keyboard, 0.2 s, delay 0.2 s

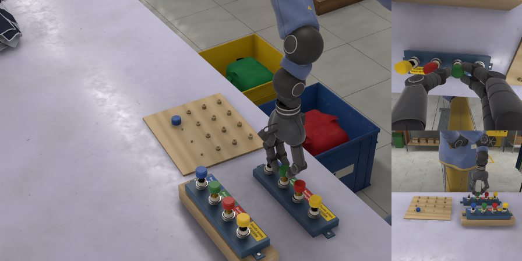R 182 1128 1253, 1 100 0, -50 1 87, 18, tips 0 -22 177, 15 19 178, -15 19 178. Base. Camera 2124, -3 62 78, 100 4 0

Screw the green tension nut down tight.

> a1 r1 s1 e20 x15
